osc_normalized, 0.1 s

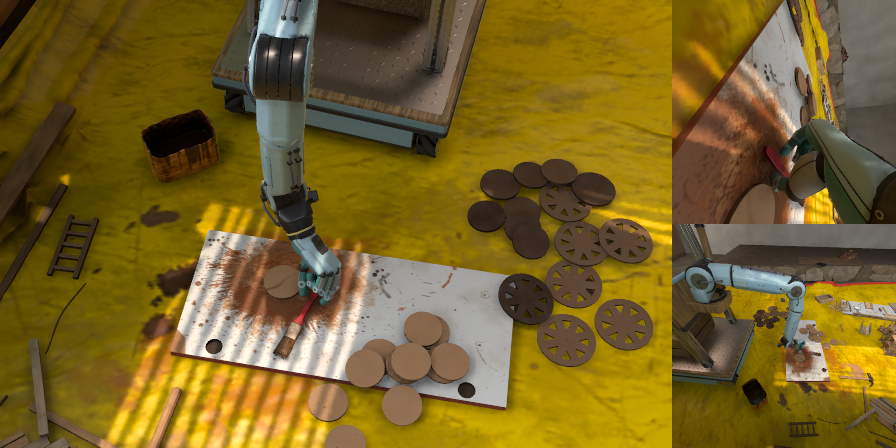R 797 98 31, 52 -9 -85, 18 98 0, 17, tips 14 24 124, 15 69 125, 6 43 74, -10 40 66, -21 39 60. Camera 1709 404 1680, -55 -16 -82, -28 96 0

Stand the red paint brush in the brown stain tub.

[0.000, 0.000, 0.000, 0.000, 0.000, 0.000, 0.78, 0.002, 0.006, 0.000, 0.000, 0.000, 0.000, 0.000, 0.000, 0.000, 0.000, 0.000, 0.000, 0.000, 0.000, 0.000]
